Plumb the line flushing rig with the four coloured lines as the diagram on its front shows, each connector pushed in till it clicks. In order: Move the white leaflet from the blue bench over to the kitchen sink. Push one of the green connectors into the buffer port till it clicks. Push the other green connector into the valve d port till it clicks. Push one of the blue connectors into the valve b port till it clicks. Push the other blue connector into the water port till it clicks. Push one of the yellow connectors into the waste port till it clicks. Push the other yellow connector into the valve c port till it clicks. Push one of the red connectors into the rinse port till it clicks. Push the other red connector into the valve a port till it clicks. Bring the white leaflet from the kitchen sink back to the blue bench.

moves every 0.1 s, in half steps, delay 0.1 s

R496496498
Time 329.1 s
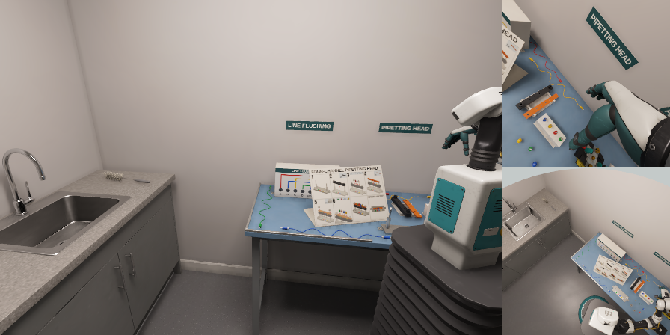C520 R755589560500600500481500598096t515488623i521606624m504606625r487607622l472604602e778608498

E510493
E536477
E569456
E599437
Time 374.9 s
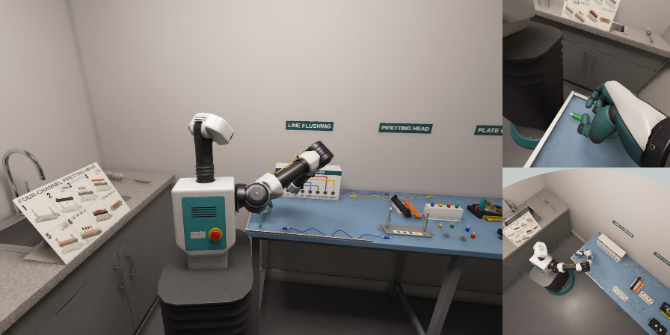C520 R513670542492590456401498514003t518533605i519560606m506544573r490540565l478539559e569579509

R498496504i499505502m500500501
Rt500498501
hold
hold
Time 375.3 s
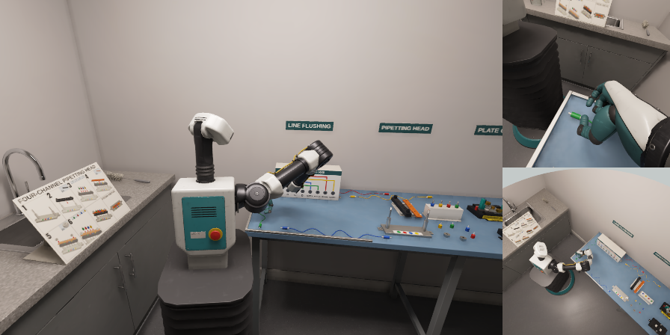C520 R513670543493589455401500516010t518529606i518565608m506544574r490540566l478539559e569579510

hold
hold
R500496497
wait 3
R496506498
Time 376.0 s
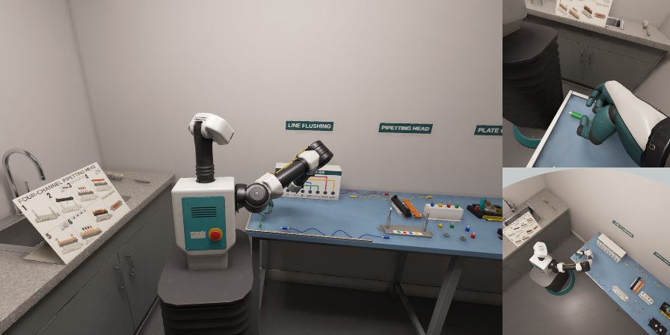C520 R514670543493589455401500516010t518529606i518565608m506544574r490540566l478539559e569579509

R495518496
R492534496
R491546494499502498500
R489550495
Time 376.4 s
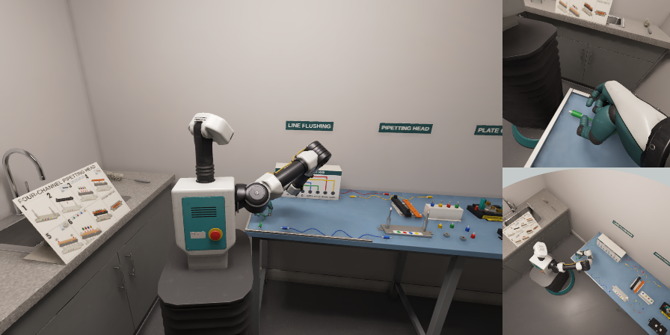C520 R513675542493589455401500516010t518529606i518565608m506544574r490540566l478539559e568580512

R491548494
R492540496
R496528498
R499516498
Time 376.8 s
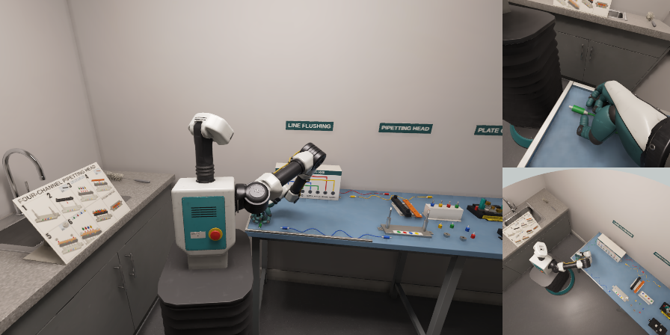C520 R511686542493589455401501517010t518529606i518565608m506544574r490540566l478539559e564584519

R499506498
R499502498
hold
Rt499500500
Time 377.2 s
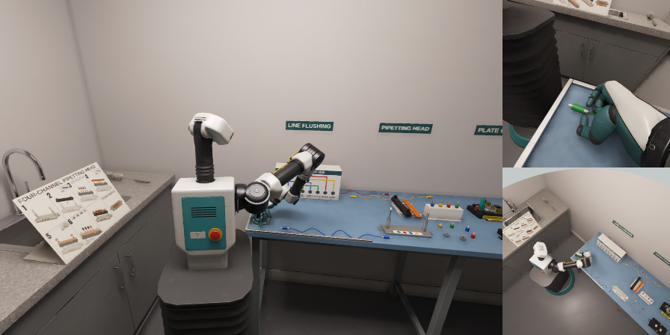C520 R511687542493589455401500517010t518529606i518564607m506544574r490540566l478539559e564584519

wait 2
R499500498i499501501
R499498498t499505501i500496501
hold
Rt500504500i501495500
Rt500502500i501495500
Ri501495500
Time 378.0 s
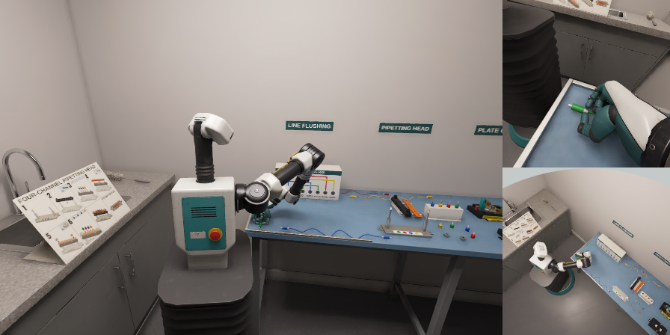C520 R511686542493589455401500517003t518533606i518560608m506543574r490540566l478539559e564584519

Rt499502500i500495500
Rt499502500i500495500
Rt500499500i499500500
Rt500501499i500498499m500500499r500500499
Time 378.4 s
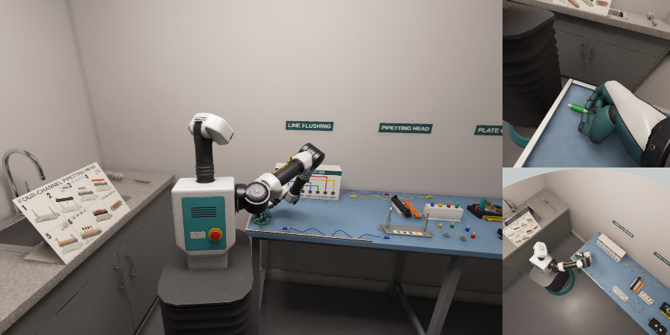C520 R511686542493589455401500517000t518534607i519556608m506543574r490540566l478539559e564584519

Rt500504497i501497497m500500497r500500497l501500497
Rt500505498i501495498
Rm500500497r500500497
Rt500502500i500498500m500500497r500500497l501501498
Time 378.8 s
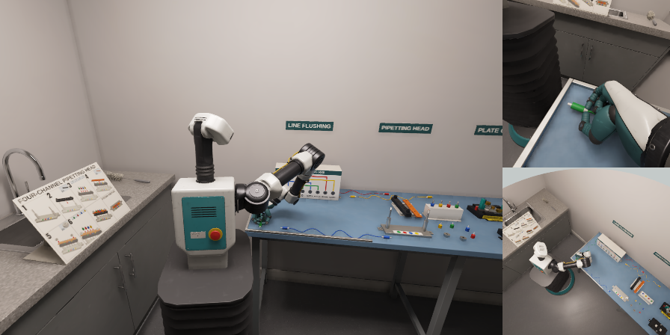C520 R512687542493589455401501517000t518536605i519553607m507543571r490540563l479539557e564584519

Rt500501500m500500497l500500498
Rm500500497r500501498l500501498
hold
R498496497
R498494497
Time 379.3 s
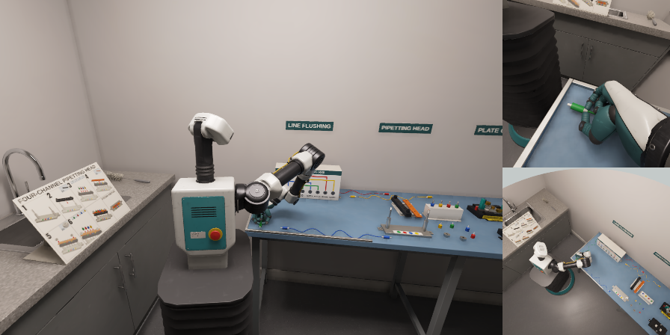C520 R511687542493589455401501517000t518536606i519553607m507544568r490541560l479540554e564584519

R500488497501496502500
R500482497501492502500
R499472496501490502500
R497462495500488503500
